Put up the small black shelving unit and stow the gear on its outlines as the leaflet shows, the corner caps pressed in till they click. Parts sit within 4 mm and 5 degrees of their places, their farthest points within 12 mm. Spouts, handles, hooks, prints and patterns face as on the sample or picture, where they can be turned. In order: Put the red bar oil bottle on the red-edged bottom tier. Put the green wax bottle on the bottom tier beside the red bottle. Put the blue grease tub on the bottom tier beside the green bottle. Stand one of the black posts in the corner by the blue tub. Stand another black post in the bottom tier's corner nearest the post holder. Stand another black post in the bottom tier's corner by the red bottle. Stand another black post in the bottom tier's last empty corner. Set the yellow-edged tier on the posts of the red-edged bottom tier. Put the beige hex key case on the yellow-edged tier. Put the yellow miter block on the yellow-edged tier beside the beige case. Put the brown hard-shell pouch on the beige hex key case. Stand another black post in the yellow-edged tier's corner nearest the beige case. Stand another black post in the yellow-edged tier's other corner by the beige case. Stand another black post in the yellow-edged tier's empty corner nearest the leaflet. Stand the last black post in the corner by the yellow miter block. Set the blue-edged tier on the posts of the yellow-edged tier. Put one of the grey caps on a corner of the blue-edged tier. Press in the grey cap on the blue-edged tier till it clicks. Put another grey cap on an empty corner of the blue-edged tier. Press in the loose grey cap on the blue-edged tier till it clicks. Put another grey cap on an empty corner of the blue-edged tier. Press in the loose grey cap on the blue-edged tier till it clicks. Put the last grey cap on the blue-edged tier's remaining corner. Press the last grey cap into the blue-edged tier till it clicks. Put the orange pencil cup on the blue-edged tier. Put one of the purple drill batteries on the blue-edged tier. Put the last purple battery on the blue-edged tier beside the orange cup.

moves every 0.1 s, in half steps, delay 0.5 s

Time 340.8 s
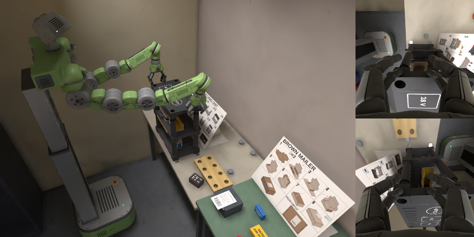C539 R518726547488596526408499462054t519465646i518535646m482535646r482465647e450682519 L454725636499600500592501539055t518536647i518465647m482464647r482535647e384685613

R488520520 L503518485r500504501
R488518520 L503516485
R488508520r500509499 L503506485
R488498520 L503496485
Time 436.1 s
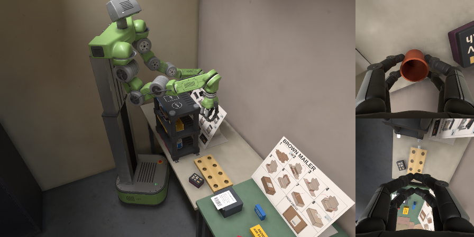C539 R536718521500600500581500558000t518492646i518505646m482506646r482493646e467679546 L536817722500600500511500599039t519527647i518472646m482471647r482528646e473726687

hold
hold
L499478496
L501454489
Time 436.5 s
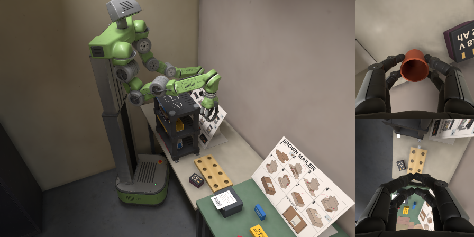C539 R536718521500600500581500558000t518492646i518505646m482506646r482493646e467679546 L536811722501600500511500599038t519526647i518472646m482472647r482527646e471726686

Rr500503499 L510432468
L521422447501500502500
L531420428
L536424418
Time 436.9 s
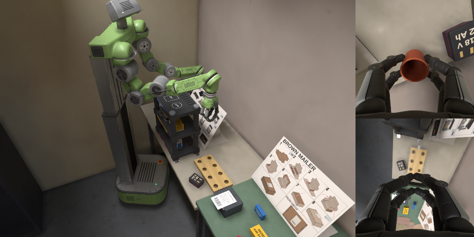C539 R536718521500600500581500558000t518492646i518505646m482506646r482493646e467679546 L537810722500600500511500599038t519526647i518472646m482472647r482527646e471726686

L536428415
L536428415
L535430417
L535430417
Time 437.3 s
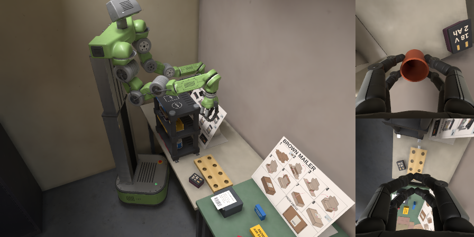C539 R536718522500600500581500558000t518492646i518505646m482506646r482493646e467679546 L539798716500600500511500599038t519526647i518472646m482472647r482527646e470725682

L535428417
L535426417
L533426418
L531428418
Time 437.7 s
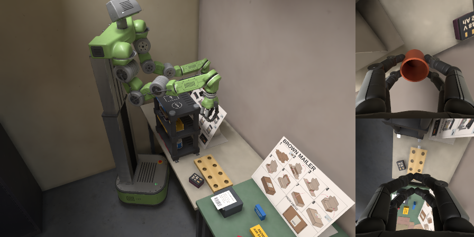C539 R536718521500600500581500558000t518492646i518505646m482506646r482493646e467679546 L545785701500600501511499599038t519526647i518472646m482472647r482527646e472721675

L525428414
L521428413
L517426414
L511426413
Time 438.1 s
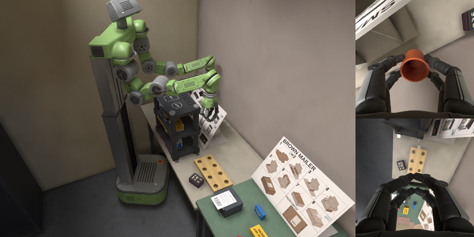C539 R536718521500600500581500558000t518492646i518505646m482506646r482493646e467679546 L553771684500600501511499599038t519526647i518472646m482472647r482527646e478716669

L507428411
L503428409
L500428412498500501500
L500428412
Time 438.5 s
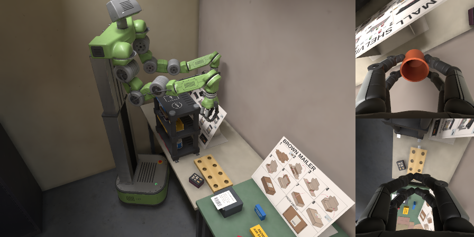C539 R536718521500600500581500558000t518492646i518505646m482506646r482493646e467679546 L560754664500600501511499599038t519526647i518472646m482472647r482527646e484708662

L500428412
L499428410
L497428412
L497428412
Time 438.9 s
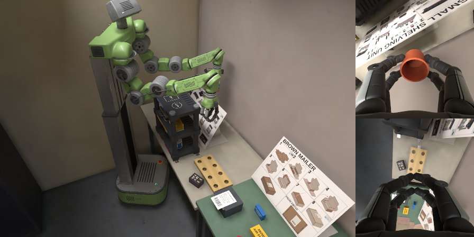C539 R536718521500600500581500558000t518492646i518505646m482506646r482493646e467679546 L562740646500600501511499599038t519526647i518472646m482472647r482527646e488698654

L498428413
L499432418
L499444433
L497458453
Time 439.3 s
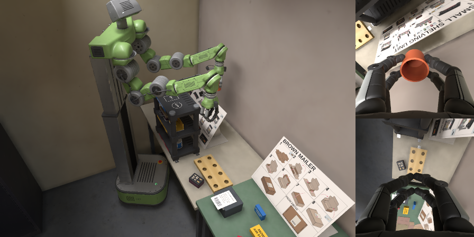C539 R536718521500600500581500558000t518492646i518505646m482506646r482493646e467679546 L562725627499600501511499599038t519526647i518472646m482472647r482527646e491687645

L497478477
Re504502499 L496490495e500480497
hold
hold
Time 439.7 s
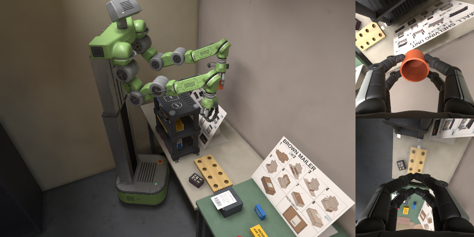C539 R536718521500600500581500558000t518492646i518505646m482506646r482493646e467679546 L562711609499600501511499599038t519526647i518472646m482472647r482527646e494674635

hold
hold
hold
L495500504
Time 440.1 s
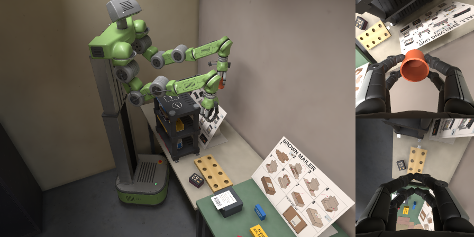C539 R536718521500600500581500558000t518492646i518505646m482506646r482493646e467680546 L562706602499600501511499599038t519526647i518472646m482472647r482527646e495668632

L495500507
hold
hold
Li501515496m501515496r501486497
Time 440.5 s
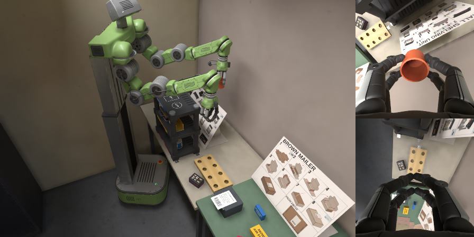C539 R536718521500600500581500558000t518492646i518505646m482506646r482493646e467680546 L562706602499600500511500599038t519526647i518472646m482472647r482527646e495667632

Li501515496m501515496r501486497
Li501515496m501515496r501486497 B498499500
Li501515496m501515496r501486496 B491495500
Lt499489497i501515496m501515496r501486496 B481489500
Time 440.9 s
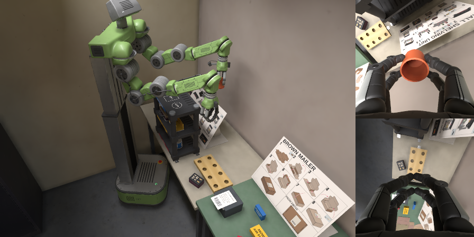C539 R536718521500600500581500558000t518492646i518505646m482506646r482493646e467680546 L562706602499600500511500599038t519526647i518472646m482472647r482527646e495667632

Li501515496m501515496r501486496 B469483500
Rt500502499i500497499 Li501515496m501515496r501486496 B460478500
Li501515496m501516496r501486496 B452473500
Li501515496m501516496r501486496 B446470500
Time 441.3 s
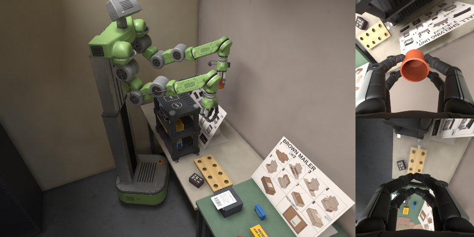C539 R536718521500600500581500558000t518492646i518505646m482506646r482493646e467680546 L562706602499600500511500599038t519526647i518472646m482472646r482527646e495667632

Ri500497498 Li501515496m501516496r501486496 B441467499
Li501515496m501516496r501486496 B439466499
Li501515496m501516496r501486496 B440466500
Li501515496m501516496r501486496 B441467500
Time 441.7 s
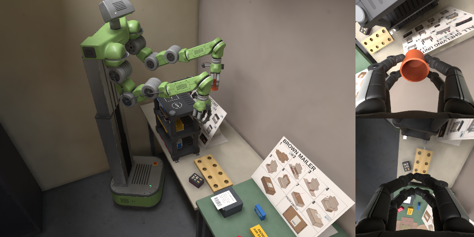C539 R523718515500600500581500558000t518492646i518505646m482506646r482493646e454680541 L548706596499600500511500599038t519526647i518472646m482472646r482527646e482667627

Li501515496m501516496r501486496 B445469500
Li501515496m501516496r501486496 B450472500
Li501515496m501516496r501486496 B457476500
Li501515496m501516496r501486496 B465481499
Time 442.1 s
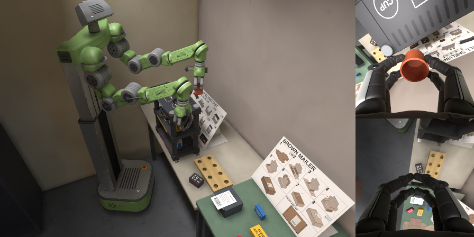C539 R496718503500600500581500558000t518492646i518505646m482506646r482493646e430680530 L522706584499600500511500599038t519526647i518472646m482472647r482527646e458667616

Li501515496m501516496r501486496 B475487499
Rm500496499 Li501515496m501516496r501486496 B486493500
Li501515496m501516496r501486496
Li501515496m501516496r501486496
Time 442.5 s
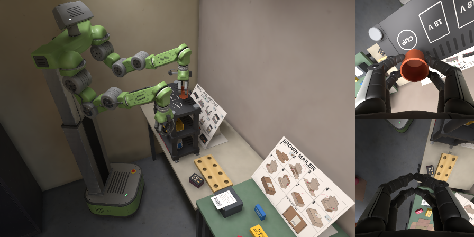C539 R473718492500600500581500558000t518492646i518505646m482506646r482493646e407680519 L498705574499600500511500599038t519526647i518472646m482472647r482527646e435667605

Li501515496m501516496r501486496
Li501515496m501516496r501486496
Ri500496499 Li501515496m501516496r501486496
Li501515496m501516496r501486496
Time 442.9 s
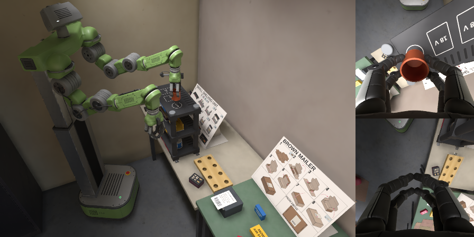C539 R463718488500600500582500558000t518492646i518505646m482506646r482493646e395680514 L489705569500600500511500599038t519526647i518472646m482472647r482527646e423667600

Li501515496m501516496r501486496
Li501515496m501516496r501486496
L501500504i501515496m501516496r501486496
Li501515496m501516496r501486496
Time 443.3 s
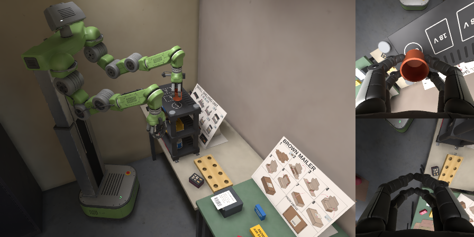C539 R465719489499600500581500558000t518492646i518505646m482506646r482493646e395680514 L491706570499600500511500599038t519526647i518472646m482472647r482527646e423667600

L498500504i501515496m501516496r501486496
L494510502i501515496m501516496r501486496
L494524502i501515496m501516496r501486496
L495534504i501515496m501516496r501486496
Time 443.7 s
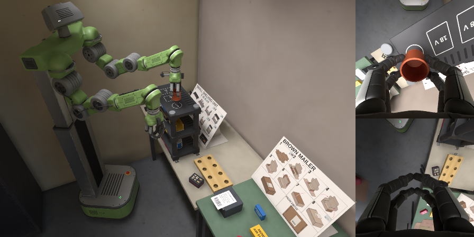C539 R463718488500600500582500558000t518492646i518505646m482506646r482493646e395680514 L489706569499600500511500599038t519526647i518472646m482472647r482527646e423667600

L498538504i501515496m501516496r501486496
L501532504i501515496m501516496r501486496
L499524506i501515496m501516496r501486496
L499510506i501515496m501516496r501486496
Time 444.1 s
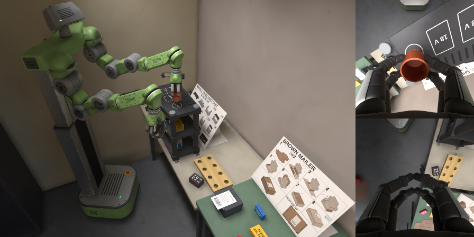C539 R464718489500600500581500558000t518492646i518505646m482506646r482493646e395680514 L490708570499600500511500599038t519526647i518472646m482472647r482527646e423668600

L497504505i501515496m501516496r501486496
Li501515496m501516496r501486496
Li501515496m501516496r501486496
Rm500497498 Li501515496m501516496r501486496
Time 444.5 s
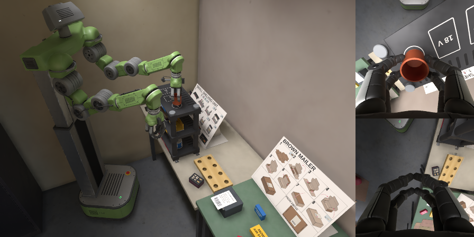C539 R464718489500600500582500558000t518492646i518505646m482506646r482493646e395680514 L490715570499600500511500599038t519526647i518472646m482472647r482527646e423675600

Li501515496m501516496r501486496
L497500503i501515496m501516496r501486496
L494504499499500498500i501515496m501516496r501486496
L493510498i501515496m501516496r501486496
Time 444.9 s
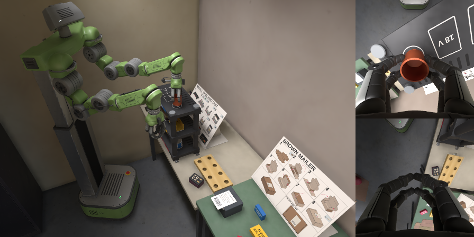C539 R464718489500600500581500558000t518492646i518505646m482506646r482493646e395680514 L490716570499600500511500599038t519526647i518472646m482472647r482527646e423676600

L493512498i501515496m501516496r501486496
L494512499t499491497i501512497m501513497r501489497
L496508501t500497499i500505499m500505499r500496499
Lt500501500i500499500m500499500r500501500
Lt500501500r500501500
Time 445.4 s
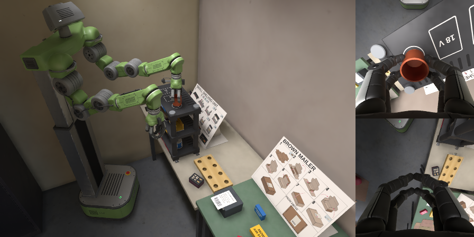C539 R464718489500600500581500558000t518492646i518505646m482506646r482493646e395680514 L490717570500600500511500599038t519526647i518472646m482472647r482527646e423677600

Lt500501500i500498500m500498500r500501500
Lt500502500i500498500m500498500r500502500
Lt500506500i500495500m500495500r500505500
Lt500510500i500491500m500491500r500509500
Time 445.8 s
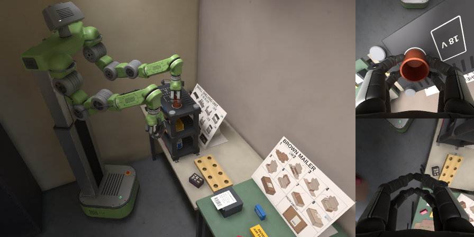C539 R464718489500600500581500558000t518492646i518505646m482506646r482493646e395680514 L490719569500600500511500599040t519528647i518472646m482471647r482529646e422679600

Lt500508500i500493500m500493500r500507500
Lt500504500m500496500
Lm500499500
hold
hold
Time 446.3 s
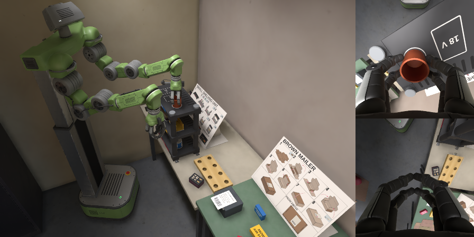C539 R464718489500600500581500558000t518492646i518505646m482506646r482493646e395680514 L490719569500600500511500599046t519531647i518469646m482468647r482531646e422679600

L497480503
Rm500496499 L497460503
L497438503
L495428504t500503500i500497500m500497500r500503500
L495432504t500505500i500494500m500495500r500506500
L495450504500498500500i500495500r500505500
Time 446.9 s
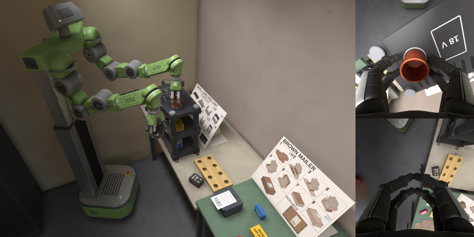C539 R464718489500600500581500558000t518492646i518505646m482506646r482493646e395680514 L490719569500600500511500599060t519538647i518462646m482462647r482538646e422679600

R497498503 L497474503
L497490503
hold
hold
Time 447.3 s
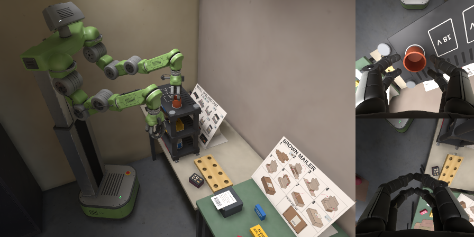C539 R464718489500600500581500558000t518492646i518505646m482506646r482493646e395680514 L490708569500600500511500599061t519539647i518462646m482461647r482538646e423670600

B501501500
B506503500
B513507500
B521512500
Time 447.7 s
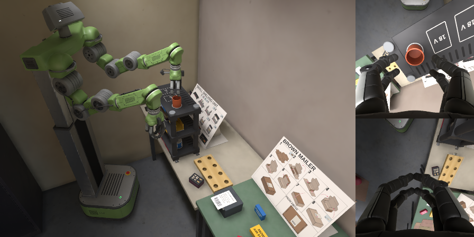C539 R464718489500600500581500558000t518492646i518505646m482506646r482493646e395680514 L490702569500600500510500599070t519543647i518457646m482457647r482543646e423665599

B528516500
B534519500
B539522500
B543525500
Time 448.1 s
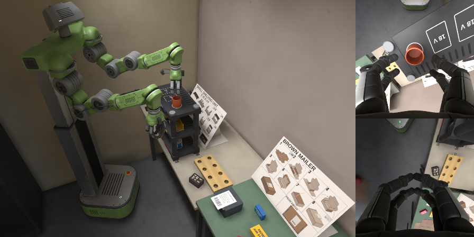C539 R465718489500600500582500558000t518492646i518505646m482506646r482493646e395680514 L490701569500600500510500599070t519543647i518457646m482457647r482543646e424665600

B547527500
B550529500
B552530500
B553530500
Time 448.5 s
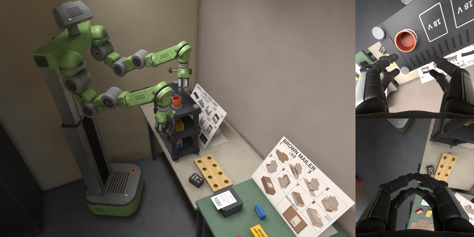C539 R478718495500600500582500558000t518492646i518505646m482506646r482493646e407680519 L504702576500600500510500599070t519543647i518457646m482457647r482543646e435665605

B553529500
B551529500
B549528500
B545526499
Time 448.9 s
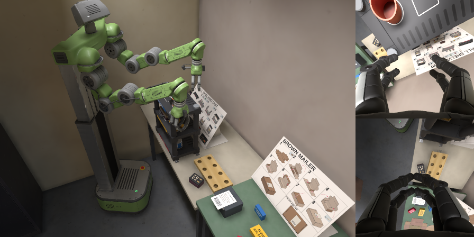C539 R498718504500600500582500558000t518492646i518505646m482506646r482493646e426680528 L524701585500600500510500599070t519543647i518457646m482457647r482543646e455665614

B541523500
Rm500497498 B536520500
B531517500
B524514500
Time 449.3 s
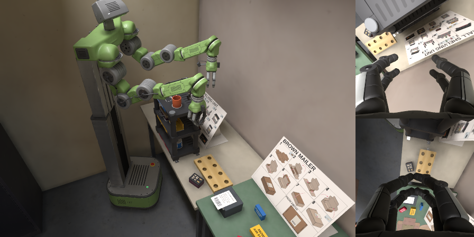C539 R521719515500600500581500558000t518492646i518505646m482506646r482493646e449680539 L547702595500600500510500599070t519543647i518457646m482457647r482543646e477665624

B517510500
B510506500
hold
hold
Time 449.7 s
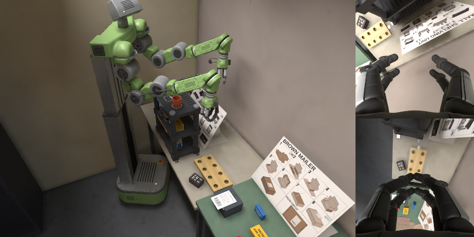C539 R538718523500600500582500558000t518492646i518505646m482506646r482493646e467680547 L564702603500600500510500599070t519543647i518457646m482457647r482543646e495665632

hold
hold
hold
hold
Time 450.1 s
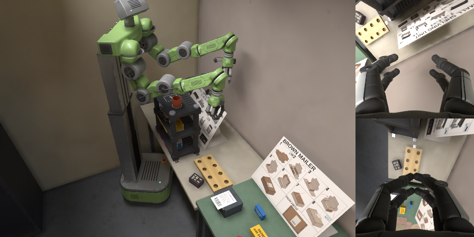C539 R545718526500600500582500558000t518492646i518505646m482506645r482493646e475680551 L571702606500600500510500599070t519543647i518457646m482457647r482543646e503665636

hold
hold
hold
hold
